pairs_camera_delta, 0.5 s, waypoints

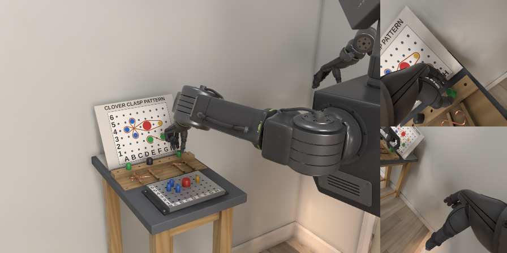R 476 -132 1329, -1 94 35, -67 -27 69, 81, tips 13 -10 103, 18 89 104, 3 90 105, -11 90 102, -24 88 86. L -40 75 1344, 0 94 35, 53 30 -79, 27, tips 13 -19 105, 20 -59 105, 5 -59 106, -8 -34 55, -18 -32 50. Base. Camera 1378, 1 -93 -35

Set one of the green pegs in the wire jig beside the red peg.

R: position x=+0 y=+0 z=+0 rotation rx=+0.1 ry=+0.0 rz=+0.0 | L: position x=+0 y=+15 z=+5 rotation rx=+0.4 ry=+0.3 rz=+0.4 grip=-27 thumb thumb_x=+0 thumb_y=-12 thumb_z=+0 index index_x=+0 index_y=+9 index_z=+0 middle middle_x=+0 middle_y=+11 middle_z=+0 ring ring_x=+0 ring_y=+0 ring_z=+0 little little_x=+0 little_y=+0 little_z=-1 | base forward=+0 left=+0 turn_left=+0.0
